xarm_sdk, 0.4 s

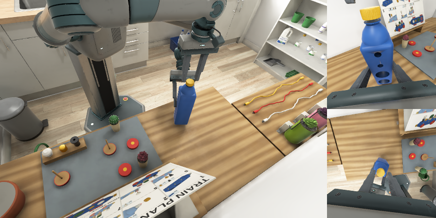R 645 -33 1094, 0 1 -100, -64 -77 0, 45. L 641 -23 917, 53 -63 -56, -76 -65 0, 69. Base. Camera 844 -518 1506, -34 54 -77, 79 60 7
right.set_servo_cartesian([645.3, -33.2, 1094.2, -179.8, 0.3, -39.8])
right.set_gripper_position(296)
left.set_servo_cartesian([640.6, -22.5, 916.7, 179.5, -55.6, -49.4])
left.set_gripper_position(461)
base.move(0.0, 0.0, 0.0)

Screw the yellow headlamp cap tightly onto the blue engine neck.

right.set_servo_cartesian([625.1, -76.5, 1108.3, -179.7, 0.4, -21.3])
left.set_servo_cartesian([639.4, 0.5, 918.0, 167.1, -56.4, -37.7])
left.set_gripper_position(396)
